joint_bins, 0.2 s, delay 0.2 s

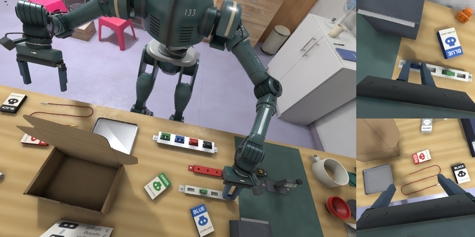R joints 26 56 -2 121 -121 101 24, 458 -358 181, 50 4 -87, 7 -100 0, 110. L joints 61 49 -64 71 -122 59 26, 643 383 37, 52 4 -86, 6 -100 -1, 26. Torso joints 337. Base. Camera 776 89 676, -54 5 -84, -19 97 18

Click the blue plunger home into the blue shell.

128 128 128 128 128 128 128 255 131 130 129 134 129 134 130 0 128 128 128 128
